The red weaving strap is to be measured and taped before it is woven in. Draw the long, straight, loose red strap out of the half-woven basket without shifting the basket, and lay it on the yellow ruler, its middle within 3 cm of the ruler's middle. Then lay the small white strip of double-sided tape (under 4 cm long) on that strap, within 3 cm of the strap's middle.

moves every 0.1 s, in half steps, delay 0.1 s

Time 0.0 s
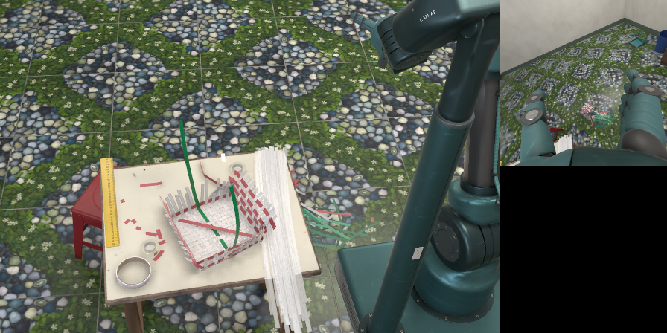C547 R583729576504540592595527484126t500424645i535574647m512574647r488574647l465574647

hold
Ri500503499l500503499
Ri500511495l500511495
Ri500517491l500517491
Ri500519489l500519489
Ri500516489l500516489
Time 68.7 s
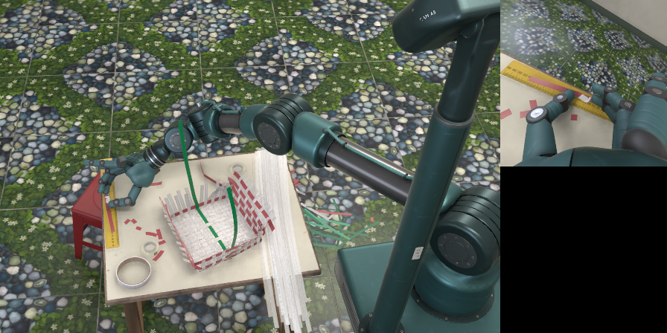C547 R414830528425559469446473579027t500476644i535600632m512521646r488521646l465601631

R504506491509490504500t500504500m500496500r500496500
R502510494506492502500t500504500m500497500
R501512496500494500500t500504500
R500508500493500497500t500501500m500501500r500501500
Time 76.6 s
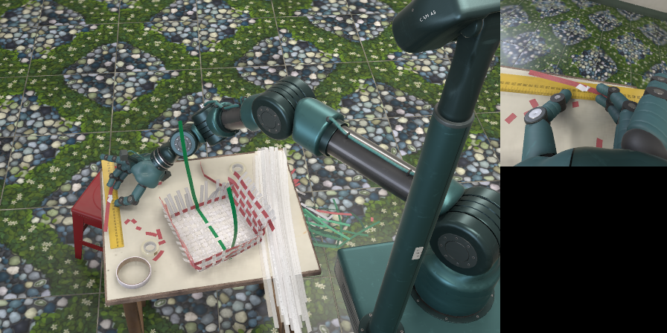C547 R418832532424563483469487594040t500470645i535601631m512528647r488528647l465602630

R497502501500488500500
R496502500500486500500t500499499
R496502499500484500500
R496502499500484500500
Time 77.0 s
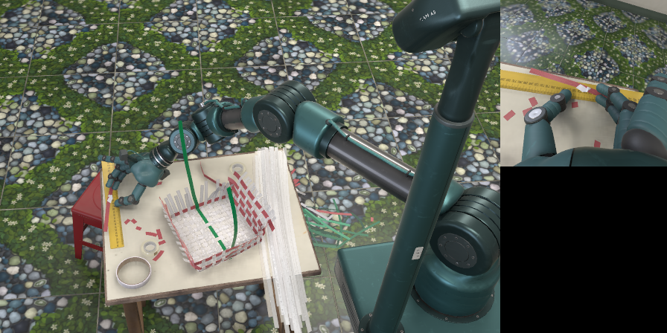C547 R418832532425563479463487592040t500470645i535601631m512528647r488528647l465602630

R497502501500484500500
R496502500500486500500
R498502499500488500500
R498502499500492500500
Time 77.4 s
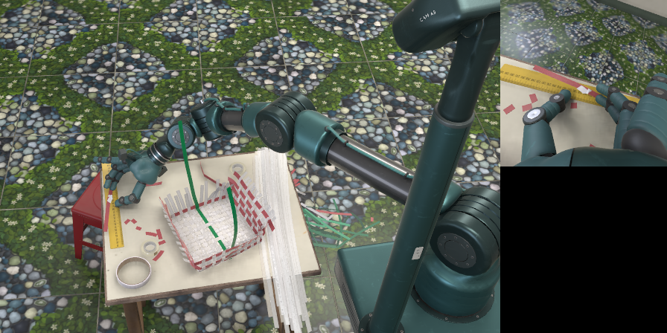C547 R417832532428563471454487588041t500469644i535601631m512528647r488528647l465602630

Rr500500499
hold
hold
R500498500499500502500
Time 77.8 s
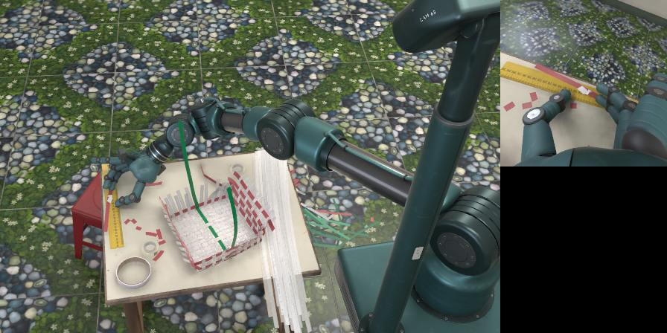C547 R417832532429563469451487586041t500469644i535601631m512528647r488528646l465602630

R500496500t500500501r500500501
R498494499499508502500
R496494500500518500500
R494496500500524500500
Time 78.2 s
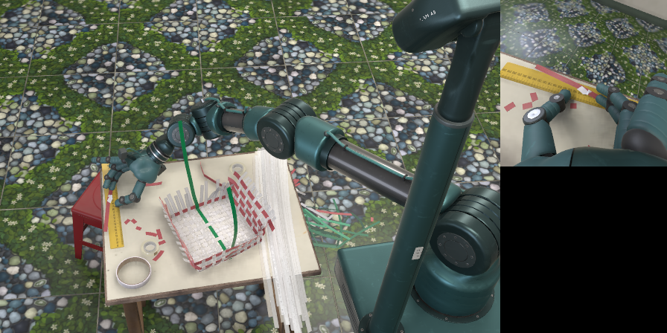C547 R417832532428562469452487587041t500469645i535601631m512528647r488528647l465602630

R497502501500522500500
R497506501498514499500
R499506502
R497506501498502499500
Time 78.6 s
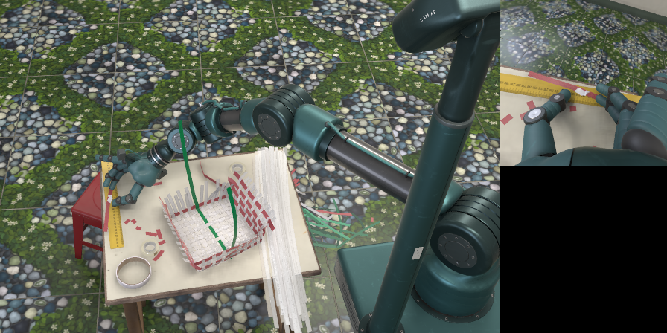C547 R416832532425562479464488592041t500469645i535601631m512528647r488528647l465602630

hold
R500506500r500501500
R501506498499500497500
hold
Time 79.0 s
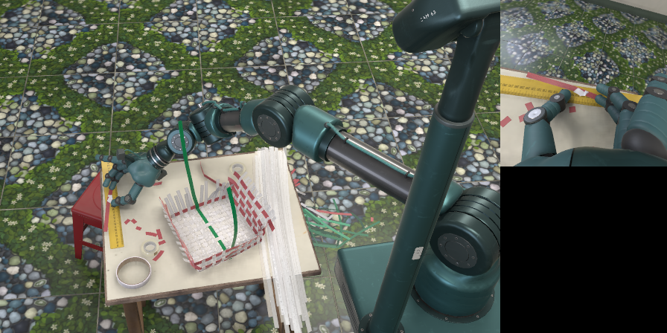C547 R416832533424562479465488593041t500469645i535601631m512528647r488527646l465602630

Rt500500499
hold
R500504500500500500500
R501504498504500501500
R501504498504498500500r500502500
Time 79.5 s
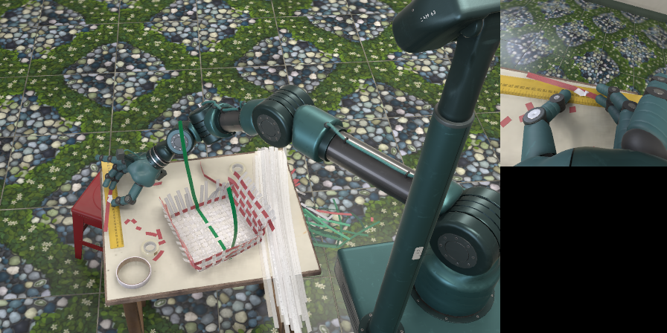C547 R416832532425562480465488593041t500469644i535601631m512528647r488528646l465602630

R500504500503496499500
R499504502500492500500r500501500
R497504501500490500500t500500501r500499500
R497504501500490500500
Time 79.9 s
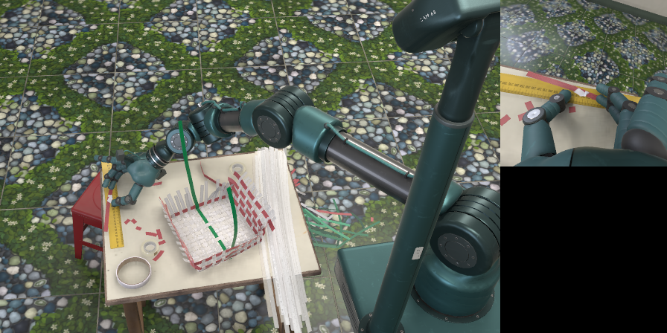C547 R415833532425562478462487591041t500469644i535601631m512528647r488529646l465602630

R498504499500490500500
R497504501500490500500
R498504499500488500500t500499500
R498504499502490501500
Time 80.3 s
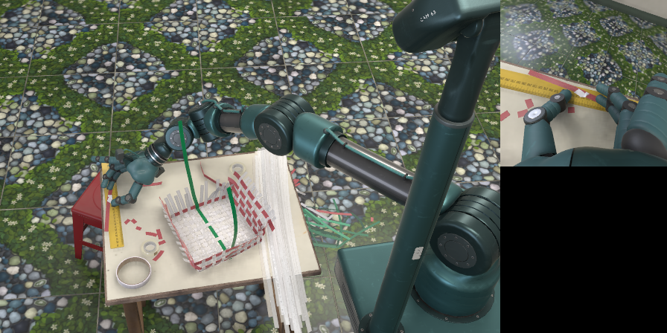C547 R415832532427563473456487589040t500470644i535601631m512528647r488528646l465602630

hold
hold
hold
R500504500504500501500
R500502500507502503500t500498501
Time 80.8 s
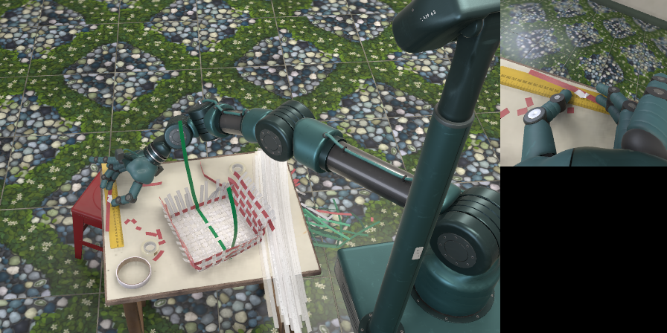C547 R415832532428562471453486587040t500470644i535601631m512528647r488528646l465602630

R503502499507510503500
R505504498506518502500
R507504499504522500500
R507506499501522498500
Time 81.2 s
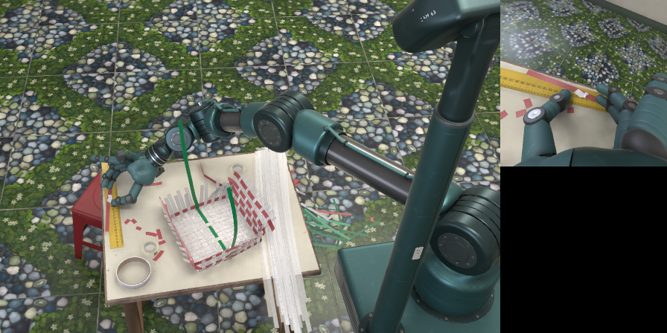C547 R415832532425562477458482589041t500469645i535601631m512528647r488528646l465602630

R504506500497516497500t500498500
R504508501493508497500
R502508501493502497500
R500508500494500498500
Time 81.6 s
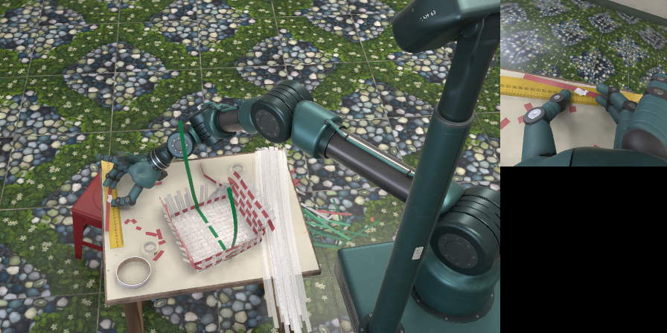C547 R416832532424562484468484593040t500470645i535601631m512528647r488528646l465602630

R500508500
hold
hold
R500508500500496500500
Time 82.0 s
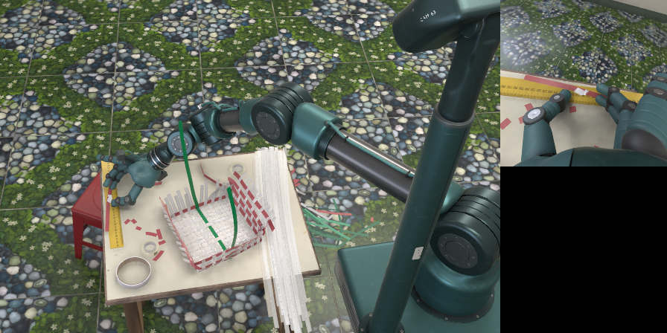C547 R416833532424563482468487594040t500469644i535601631m512528647r488528646l465602630

R500508500498494499500
R498508499498492499500r500501501
R498508499500490500500
R496508499500488500500
